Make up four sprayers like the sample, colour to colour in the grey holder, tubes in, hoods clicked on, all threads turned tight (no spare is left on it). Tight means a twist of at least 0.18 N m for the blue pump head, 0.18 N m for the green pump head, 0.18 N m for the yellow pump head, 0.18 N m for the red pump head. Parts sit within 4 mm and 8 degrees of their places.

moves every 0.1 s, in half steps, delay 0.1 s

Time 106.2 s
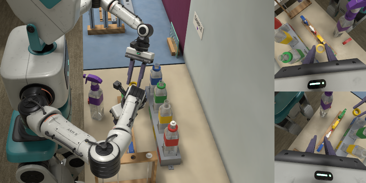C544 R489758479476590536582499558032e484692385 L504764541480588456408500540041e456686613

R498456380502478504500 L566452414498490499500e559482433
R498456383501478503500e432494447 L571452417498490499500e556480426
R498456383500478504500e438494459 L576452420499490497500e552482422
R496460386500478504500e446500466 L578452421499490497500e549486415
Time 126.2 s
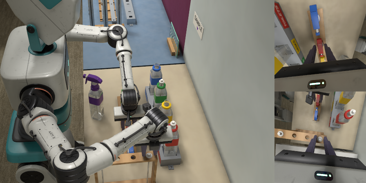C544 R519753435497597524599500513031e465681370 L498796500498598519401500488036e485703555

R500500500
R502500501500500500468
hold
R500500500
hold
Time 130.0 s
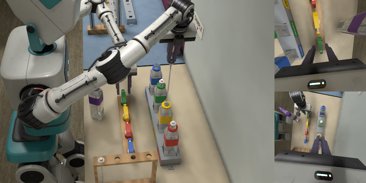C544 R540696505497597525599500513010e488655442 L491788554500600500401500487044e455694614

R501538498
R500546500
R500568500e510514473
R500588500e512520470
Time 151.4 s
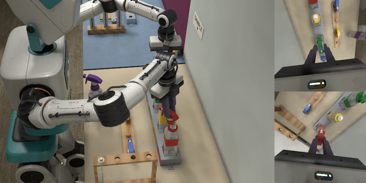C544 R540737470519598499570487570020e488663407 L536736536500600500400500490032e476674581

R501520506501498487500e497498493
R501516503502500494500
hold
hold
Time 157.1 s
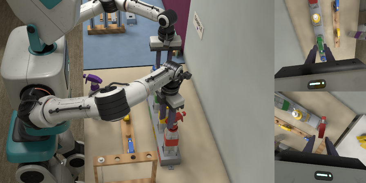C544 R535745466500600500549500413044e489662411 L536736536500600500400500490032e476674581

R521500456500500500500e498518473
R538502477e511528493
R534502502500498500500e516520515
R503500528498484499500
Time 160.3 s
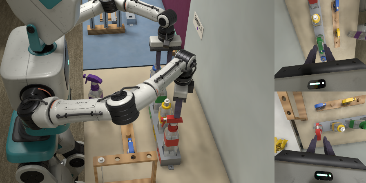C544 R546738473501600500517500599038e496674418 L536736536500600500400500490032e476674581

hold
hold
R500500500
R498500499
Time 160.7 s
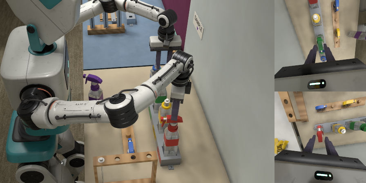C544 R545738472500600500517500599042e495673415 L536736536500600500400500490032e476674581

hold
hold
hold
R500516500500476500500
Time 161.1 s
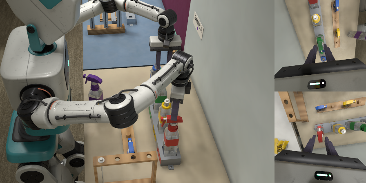C544 R544738471500600500517500599042e495673415 L536736536500600500400500490032e476674581

R502534501500454500500
R502538501500466500500
R500530500500488500469e503508499
R498516499
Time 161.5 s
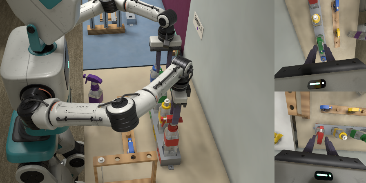C544 R545745472500600500494500600042e496677414 L536736536500600500400500490032e476674581

R500504500
hold
hold
hold
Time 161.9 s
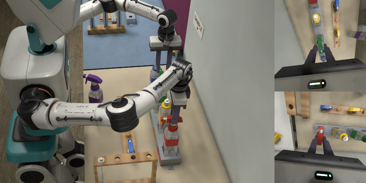C544 R545746472500600500494500600020e496677414 L536736536500600500400500490032e476674581

R500500500500504500500
R500502500500526500500
R500502500500552500500
R500502500500576500500e500492504
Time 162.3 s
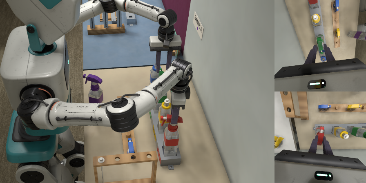C544 R545746472500600500508500600020e496677414 L536736536500600500400500490032e476674581

R500502500499590502500
R500502500499596502500e498488506
R500502500500600500500
R500502500500600500500
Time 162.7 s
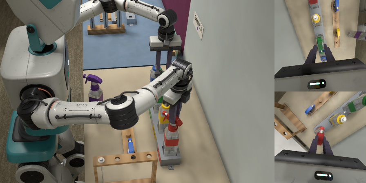C544 R545746471500600500570500572020e496675415 L536736536500600500400500490032e476674581

R500502500499594502500e497488508
R500502500499574502500
R500502500500550500500
R500502500500528500500
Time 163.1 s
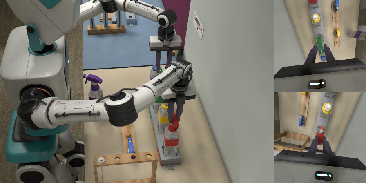C544 R545746472500600500598500519020e495673415 L536736536500600500400500490032e476674581

hold
hold
R500502500500506500516
hold
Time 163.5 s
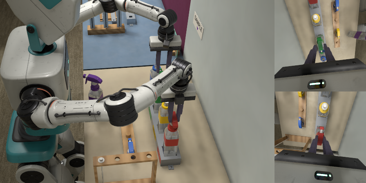C544 R545746472500600500599500512020e495673415 L536736536500600500400500490032e476674581

hold
hold
R500496500 L499498497
R500474500 L490486482496502500500
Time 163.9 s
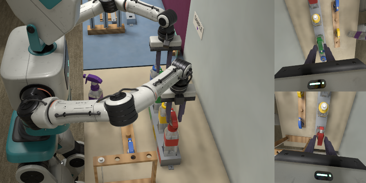C544 R544747472500600500599500510036e495673415 L536736536500600500400500490032e476674581

R499450497500500500508 L478478460491504499500
R493444484 L461486431482506498500
R486452463e481474469 L449500404475508498500e496504514
R473466431500498500500e468478438 L442512390472510499500e500510512
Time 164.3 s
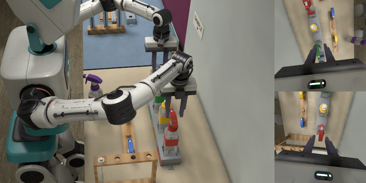C544 R544737469500600500600500510044e493669414 L530733524501599490400500494032e475673582

R463476405500496500500e458490412 L437516387472510499500e503518507
R457484395e453500406 L435516386471510501500e506524502
R459488401499498502500e450506414 L438514385470512502500e510528495
R466492422499496502500e460508437 L437514387470512502500e514530490
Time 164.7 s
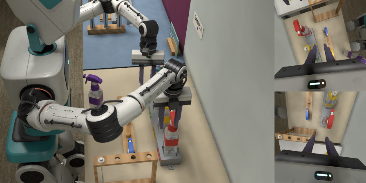C544 R535732449501600500599499512044e484667397 L516736499500595470400500502032e476676583

R478496446e472506459 L435514386470510502500e513532482
R489500472 L435514386470510502500e517536477
R498500492 L437514387470512502500e517540473
L435514386469512504500e518542464
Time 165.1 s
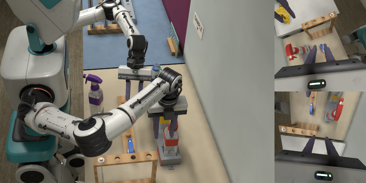C544 R531731439501600500599499513044e478668386 L502739474495586450400500510032e479683579

L435514386471510505500e518544457
L434512387471510505500e517548451
L436512388469512504500e513546449
Re502504501 L436512391471512505500e510550443
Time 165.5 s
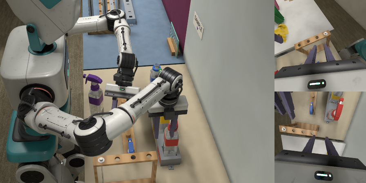C544 R531731439500600500599500513044e478668386 L487742449487573433402499518032e483692569

L441512399473508505500
L455508422479506503500
L468506446486506503500
L485504472492502502500
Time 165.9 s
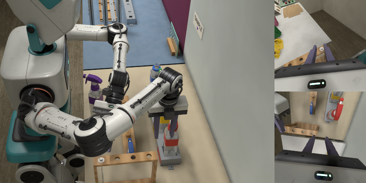C544 R531731439500600500599500513044e478668386 L475744429480560423403500525032e485702557

L496502491
hold
hold
L502518501
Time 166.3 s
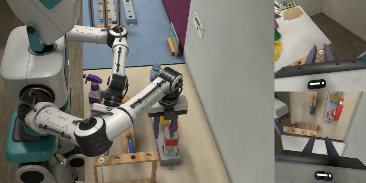C544 R531731439500600500599500513044e478668386 L474744427479558421403500525032e485705555

L500534500
L500536500
L500528500
L500514500
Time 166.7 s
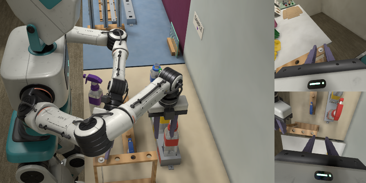C544 R531731439500600500599500513044e478668386 L474751427479558421403500525032e484708555

L500504500
hold
L500500500500500500468
hold
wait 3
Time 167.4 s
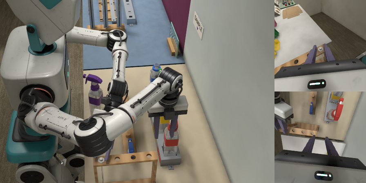C544 R531731439500600500599500513044e478668386 L474752427479558421403500525032e484709555

hold
hold
hold
L500474500e503480499
L500442500e504464500
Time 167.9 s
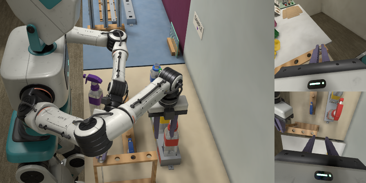C544 R531731439500600500599500513044e478668386 L474752427479558421403500525011e484709555

L500414500e505448503
L500396500e504440498
L500384500e500438496
L500380500e498438492
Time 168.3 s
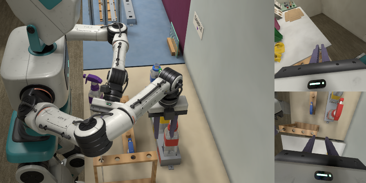C544 R531731439500600500599500513044e478668386 L474734427480558421403500525011e485698555

L498382499e495442492
L498384499e493444489
L498400499e493456489
L504420505500498500500e492460497
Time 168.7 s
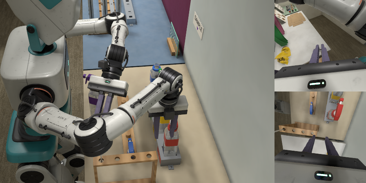C544 R531731439500600500599500513044e478668386 L474707427480558421403500525011e484685553

L515444528500486500500e491460530
L529464556498470499500e486458571
L544480584497456501500e474454604
L554492602499448502500e460448616
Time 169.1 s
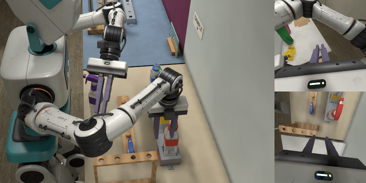C544 R531731438500600500599500513044e478668386 L478694433489558419401501514011e482675560

L557498612502446501500e445444610
L556502613502444501500
L556502613502442501500
L557500616502442501500
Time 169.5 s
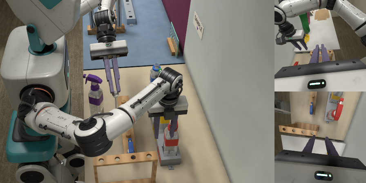C544 R531731439500600500599500513044e478668386 L490693457523557421404500472011e470664585

L557500619502442501500
L555502620502442501500e441476548
L555502620502442501500e447478540
L555500622502442501500e455486531
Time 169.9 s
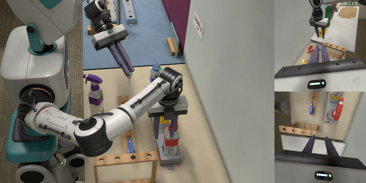C544 R531731439500600500599500513044e478668386 L502693484554557439425500434011e456658600

L554502624502440501500
L551502625502440501500
L551502625502440501500
L550500626502440501500e482488503
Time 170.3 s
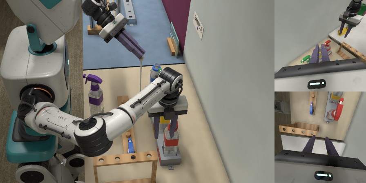C544 R531731439500600500599500513044e478668386 L513693511575558468461499408011e447657606

L548500627502440501500e487486499
L546500626502440501500e495492497
L544500625502440501500e503494492
L542500624502442501500e509494489
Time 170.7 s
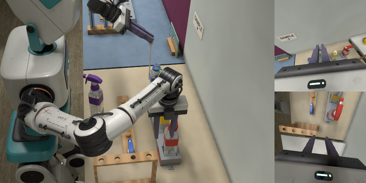C544 R531731439500600500599500513044e478668386 L524693539581558503505499400011e444655608

L536500615502446501500e512494489
L530504599502454501500e513496487
L520506565502468501500e514500490
L512508534502482501500
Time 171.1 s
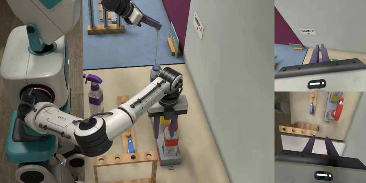C544 R531731439500600500599500513044e478668386 L532693564573558535543499410011e445655606

L505506515
L501504503
hold
hold
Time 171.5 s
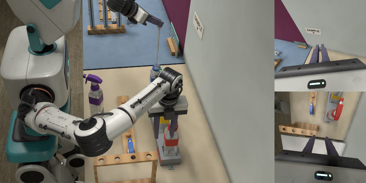C544 R531731439500600500599500513044e478668386 L533694569570558541550500414011e447655606

hold
hold
L502514501
L502528501
L502540501
